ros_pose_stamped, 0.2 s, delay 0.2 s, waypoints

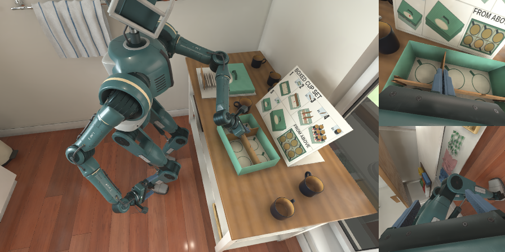R 105 -315 608, 40 77 -50, -17 -47 -86, 110. L 544 -31 847, 66 33 -67, 45 -89 1, 2. Base. Camera 377 -660 1616, -13 61 -78, 98 20 0
right_pose: {position: {x: 0.1047, y: -0.3147, z: 0.6078}, orientation: {x: -0.847, y: 0.178, z: -0.137, w: 0.482}}
right_gripper: {position: 0.1100}
left_pose: {position: {x: 0.5439, y: -0.0307, z: 0.8469}, orientation: {x: -0.890, y: -0.212, z: -0.394, w: 0.090}}
left_gripper: {position: 0.0021}
base: {forward: 0.0000, left: 0.0000, turn_left: 0.000}

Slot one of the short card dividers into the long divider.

right_pose: {position: {x: 0.1048, y: -0.3148, z: 0.6078}, orientation: {x: -0.847, y: 0.177, z: -0.139, w: 0.481}}
left_pose: {position: {x: 0.5442, y: -0.0310, z: 0.8465}, orientation: {x: -0.891, y: -0.216, z: -0.388, w: 0.090}}
left_gripper: {position: 0.0141}
base: {forward: -0.0001, left: -0.0002, turn_left: 0.000}
